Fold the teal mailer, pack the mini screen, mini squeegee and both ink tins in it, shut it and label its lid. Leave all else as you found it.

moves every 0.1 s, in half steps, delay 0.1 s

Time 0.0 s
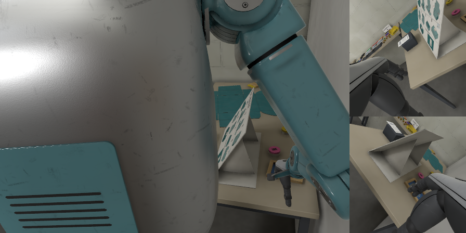C529 R568663409500600500507500600096t515488623i521606624m504606625e558577325 L480647418500600500493500400096t515512623i521394624m504394625e408588375

hold
B501505498
B504517492
B507533485
B510545480
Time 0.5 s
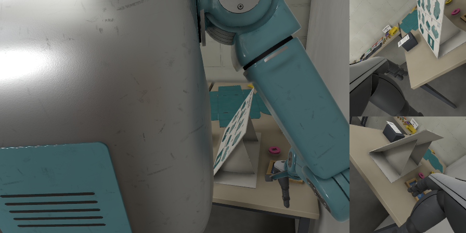C529 R566663408500600500508500600096t515488623i521606624m504606625e555576325 L478647418499600500492500400096t515512623i521394624m504394625e405588376

B511550478
B510547479
B508537484
B505522490
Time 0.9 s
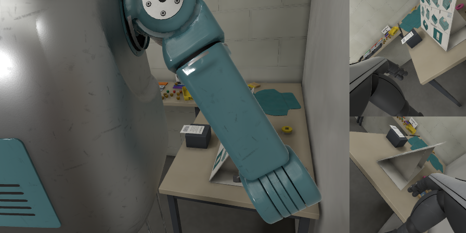C529 R547662408500600500515500599096t515488623i521606624m504606625e533577325 L460647424500600500486500401096t515512623i521394624m504394625e387588386

hold
hold
hold
hold
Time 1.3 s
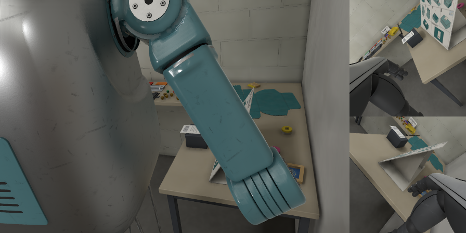C529 R545663408500600500516500599096t515488623i521606624m504606625e527577325 L458647425500600500484500401096t515512623i521394624m504394625e382588389

hold
hold
hold
hold
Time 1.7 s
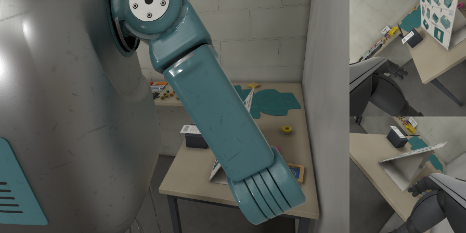C529 R545663408500600500516500599096t515488623i521606624m504606625e527577325 L458647425500600500484500401096t515512623i521394624m504394625e382588389

L500500500
L493500505498498500500
L481498512494496501500
L468496520490494501500e480502498
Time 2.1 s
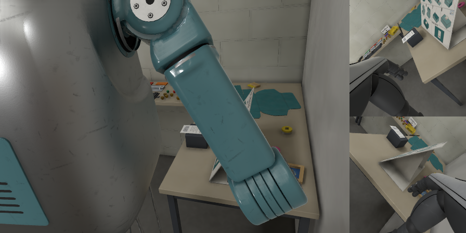C529 R545663408500600500516500599096t515488623i521606624m504606625e527577325 L458647425500600500485499401096t515512623i521394624m504394625e382588389

L453494530486494502500e471502495
L438492540482492502500e463502496
L423484549482490500500e455500497
L410474557484492498500e447498496
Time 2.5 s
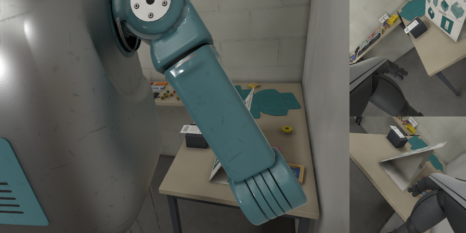C529 R545663408500600500516500599096t515488623i521606624m504606625e527577325 L446645432499599488491488401096t515512623i521394624m504394625e376588389

L399464562485494496500e441496495
L389452566489496495500e437494495
L381440566493498493500e435490496
L377428565499502494500e433486494
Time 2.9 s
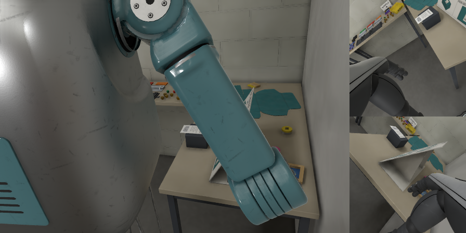C529 R545663408500600500516500599096t515488623i521606624m504606625e527577325 L424636445504598478494478403096t515512623i521394624m504394625e363588388

L378418559505504495500e435484494
L381410552512508497500e437480493
L390406543516512500500e441478493
L401406534519514504500e447478492
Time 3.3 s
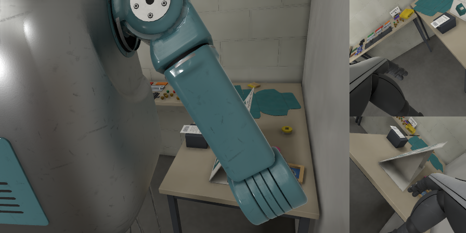C529 R545663408500600500516500599096t515488623i521606624m504606625e527577325 L398618457507598483489484402096t515512623i521394624m504394625e349584386

L414414522519514504500e453478494
L431424514517512506500e459480495
L449436508515510506500e470484498
L464452506511508505500e480488498
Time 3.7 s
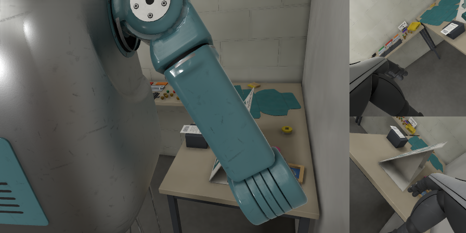C529 R545663408500600500516500599096t515488623i521606624m504606625e527577325 L381600462502600496479497402096t515512623i521394624m504394625e338579385

L478472503506506503500e488492499
L490490501
hold
hold
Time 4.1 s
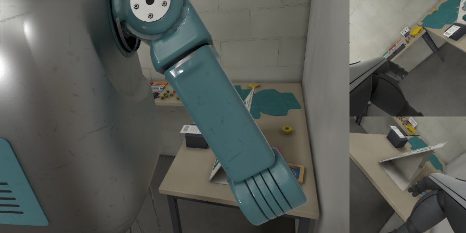C529 R545663408500600500516500599096t515488623i521606624m504606625e527577325 L377595463500600500476500403096t515512623i521394624m504394625e335578384

hold
R521478526500504500500t500504501i500496501m500496500 Lt500496501i500504501m500504500
R545454553500508500500t500510501i500490501m500490500 Lt500490501i500510501m500510500
R556442566500510500500t500510501i500487501m500488500 Lt500489501i500512501m500512500
R554444566500510500500t500512500i500488500m500488500 Lt500494500i500505500m500510500
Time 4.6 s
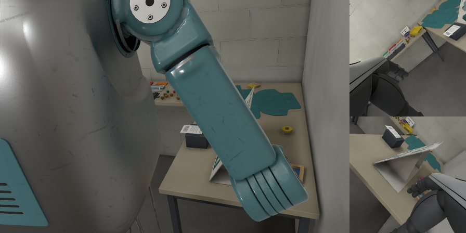C529 R549658413500600500518500598093t515493624i521600626m504602625e529577328 L377595463500600500476500403093t515507624i521400625m504398625e335578384

R554444564500510500500t500512500i500489500m500488500 Lt500495500i500504500m500505500
R554444564500510500500t500512500i500489500m500488500 Lt500496500m500501500
R554444564500510500500t500513500i500489500m500488500 Lt500485501i500510501m500504500
R554444564500510500500t500511500i500489500m500488500 Lt500498500i500501500m500501500
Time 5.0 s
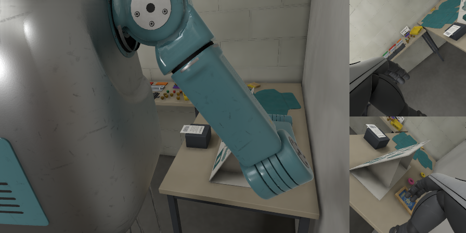C529 R560647426500600500525500597066t515506624i521586626m504588625e535577339 L377595463500600500476500403077t515500624i521407626m504408625e335578384

R552444564500510500500t500509500i500495500m500495500 Lt500502500
R552444564500510498500t500502500i500496500m500495500
R552444562500512500500t500502500
R554444562500512500500t500502499i500496499
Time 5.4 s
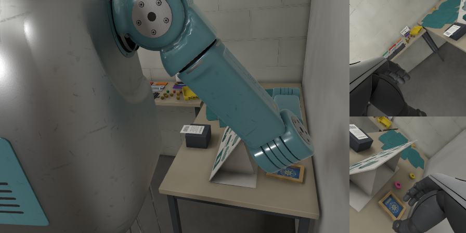C529 R572634441500600500533500594042t515518624i521575626m504576625e541574352 L377595463500600500476500403072t515496625i521409626m504409625e335578384

R554446564500510500500t501511498i500492498m500496499
R554444564502510498500t500501500i500498500m500499500
R554444564502510498500i500502501
R549448559500510500500i500504501
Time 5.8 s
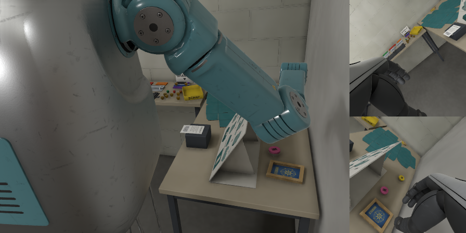C529 R584622455500600500541500591031t516524623i521569624m504572625e545569367 L377595463500600500476500403073t515497625i521409626m504409625e335578384

R529468537m500501500
R510488513
hold
hold
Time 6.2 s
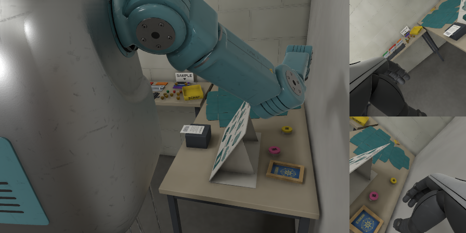C529 R591615463499600500545501590037t515521624i521573625m504573625e547563378 L377595463500600500476500403073t515497625i521409626m504409625e335578384

hold
R500506502 L500504502
R500512502e496514500 L500510500e498508502
R500520500e498524500 L500520500e494518503
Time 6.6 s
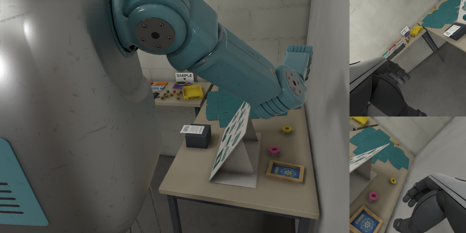C529 R591615463500600500545500590037t515520624i521573625m504573625e546564378 L377595463500600500476500403073t515497625i521409626m504409625e335578384

R500528498e500532498 L500528500e495526505
R500534500e500536498 L500534500e496532502
R500542500e500542500 L500540500e496538502
R500548500e500544500 L500548500e498542500
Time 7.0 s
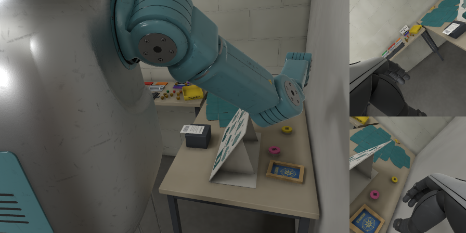C529 R591621463500600500544500590037t515520624i521573625m504573625e546570378 L377601463500600500476500403073t515497625i521409626m504409625e334583384

R500554500e498546500 L500554500e498542496
R500552500e498544502 L500552500e498542498
R500544500e500544500 L500544500e498540500
R500540500e500542500 L500542500e498540502
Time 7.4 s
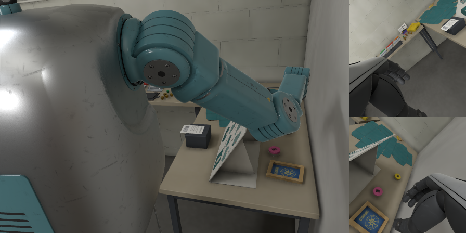C529 R591631463500600500544500590037t515520624i521573625m504573625e546580379 L377611463500600500476500403073t515497625i521409626m504409625e334592384

R500542500e500542500 L500542500e498540502
R500544500e500542500 L500542500e498540502
R500542500e502542500 L500540500e498540502
R500542500e502542500 L500542500e498540502
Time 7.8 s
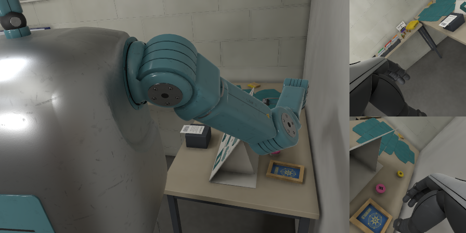C529 R591641463500600500544500590037t515520624i521573625m504573625e546589379 L377621463500600500476500403073t515497625i521409626m504409625e333601384

R500540500e502544498 L500542500e498540502
R500542500e500544500 L500544500e498540502
R500542500e500544500 L500542500e498540502
R500542500e502544500 L500540500e498540504
